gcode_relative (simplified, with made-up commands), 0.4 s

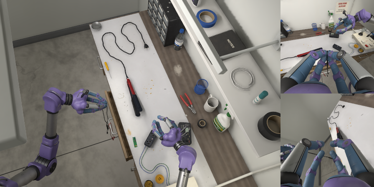R 678 -296 1037, 62 74 -26, -36 -2 -93, 34, tips 0 -27 179, 27 0 179, 0 27 179, -26 0 179. L 632 25 1147, 35 -79 -50, -51 -61 61, 0, tips 0 10 180, 10 0 180, 1 -10 181, -9 0 182. Camera 178 -304 2380, 43 11 -90, 31 -95 3

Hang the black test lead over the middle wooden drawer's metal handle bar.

T1 G91 G1 X0.0 Y0.0 Z0.0 A0.0 B0.0 C0.0 S34.1
T2 G91 G1 X10.1 Y-12.6 Z-1.2 A0.0 B0.0 C0.0 S0.0
